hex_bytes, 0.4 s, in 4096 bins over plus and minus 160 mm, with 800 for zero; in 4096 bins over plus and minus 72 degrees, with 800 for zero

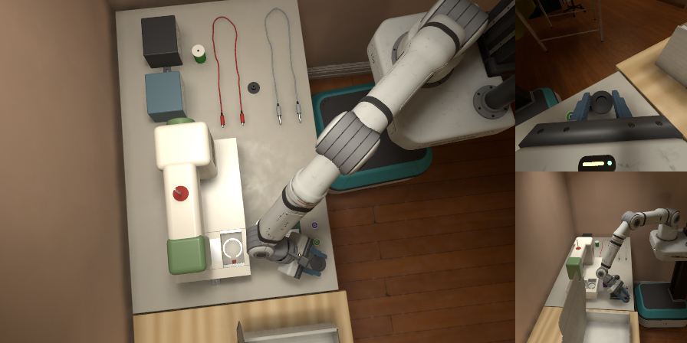R 174 1184 -49, 73 62 -28, -36 1 -93, 40. Camera 1968, 0 98 18, 100 0 0

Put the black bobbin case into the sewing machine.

8D57A870C7DD7C185FAEA
